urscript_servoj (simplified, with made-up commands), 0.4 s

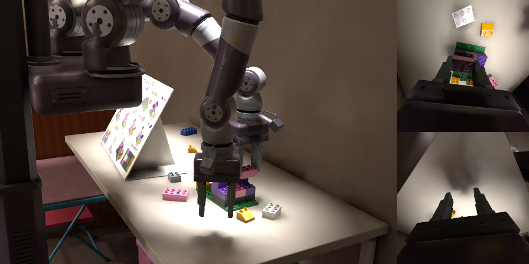R joints 47 38 48 108 0 -14 -104, 221 -361 68, 1 0 -100, -84 55 -1, 50. L joints -53 74 11 48 0 46 144, 383 -241 97, 0 0 -100, -100 -2 0, 46. Torso joints 838. Base. Camera -232 -1086 481, 47 84 -27, 88 -48 2
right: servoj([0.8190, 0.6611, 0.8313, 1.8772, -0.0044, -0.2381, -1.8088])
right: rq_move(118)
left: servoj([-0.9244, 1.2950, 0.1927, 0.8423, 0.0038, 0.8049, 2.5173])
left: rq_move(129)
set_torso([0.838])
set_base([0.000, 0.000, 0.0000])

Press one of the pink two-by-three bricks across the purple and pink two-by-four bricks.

right: servoj([0.8126, 0.6611, 0.8321, 1.8780, -0.0041, -0.2383, -1.7943])
left: servoj([-0.9232, 1.2848, 0.2006, 0.8545, 0.0038, 0.7950, 2.5160])
left: rq_move(156)
set_base([0.000, 0.000, 0.0002])
